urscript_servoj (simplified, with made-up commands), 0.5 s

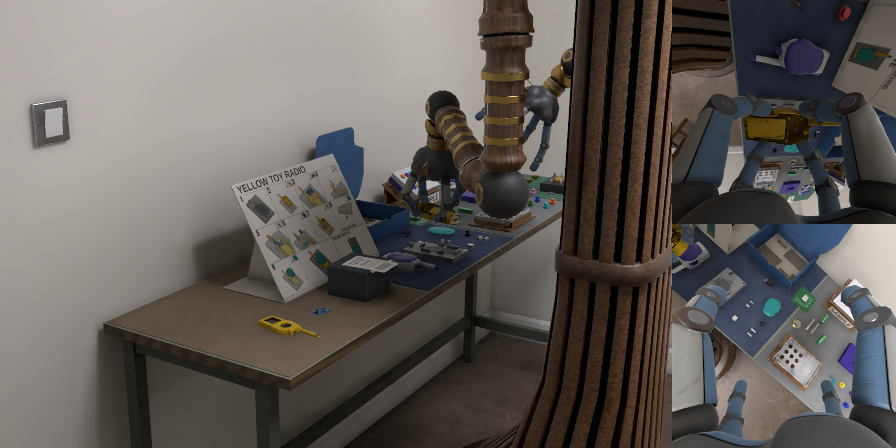R joints 3 -28 49 136 57 -94 62, 350 -444 271, 57 26 -78, 6 -96 -27, 195, tips 0 -110 179, 109 0 179, 0 109 179, -109 0 179. L joints -41 -9 -4 120 -1 -98 -82, 390 -71 151, 17 -17 -97, 60 80 -3, 66, tips 0 42 177, 40 2 177, -2 -43 177, -44 -2 178. Torso joints 565. Base. Camera -669 1949 783, 53 -80 -28, -83 -56 -1
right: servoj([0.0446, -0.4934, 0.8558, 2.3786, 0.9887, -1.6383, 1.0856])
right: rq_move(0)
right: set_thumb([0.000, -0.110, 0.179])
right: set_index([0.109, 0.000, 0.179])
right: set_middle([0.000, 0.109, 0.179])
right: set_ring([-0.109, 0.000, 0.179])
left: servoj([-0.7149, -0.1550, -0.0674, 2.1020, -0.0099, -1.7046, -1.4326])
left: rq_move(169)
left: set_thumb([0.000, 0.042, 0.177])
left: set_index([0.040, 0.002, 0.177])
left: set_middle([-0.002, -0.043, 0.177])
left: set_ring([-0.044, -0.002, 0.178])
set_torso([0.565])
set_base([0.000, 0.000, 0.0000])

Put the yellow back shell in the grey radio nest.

right: servoj([0.0464, -0.4963, 0.8536, 2.3817, 0.9897, -1.6370, 1.0864])
left: servoj([-0.7457, 0.1216, -0.1143, 1.6797, 0.0226, -1.7775, -1.4343])
left: rq_move(189)
left: set_thumb([-0.001, 0.031, 0.173])
left: set_index([0.029, -0.011, 0.173])
left: set_middle([0.010, -0.027, 0.171])
left: set_ring([-0.024, 0.012, 0.170])
set_base([0.000, 0.000, -0.0001])
